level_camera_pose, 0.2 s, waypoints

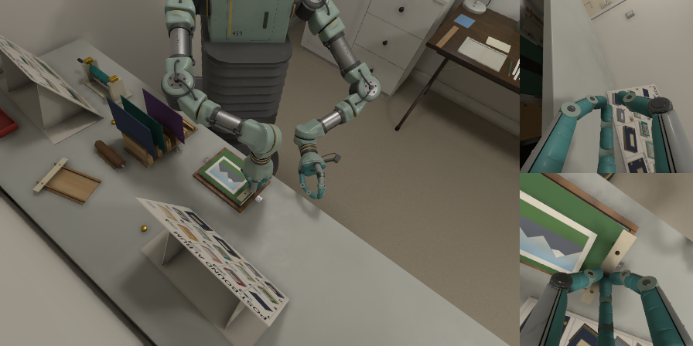R 93 901 567, 0 100 0, 78 0 -63, 4, tips 0 -14 145, 6 10 144, -5 1 141. L 298 889 538, 10 7 -99, 12 -99 -6, 11, tips 0 24 146, 7 -4 146, -7 -3 146. Base. Camera 968, 10 82 56, 99 -12 0
R523725392500600500578500437004t500500500i500500500m500500500 L574722384510507401512401494011t500500500i500500500m500500500 B500500500

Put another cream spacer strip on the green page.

R523725392500600501578501437000t500508496i495490495m503500498 L574722384510508401512401493009i498500499m501500500 B500501500
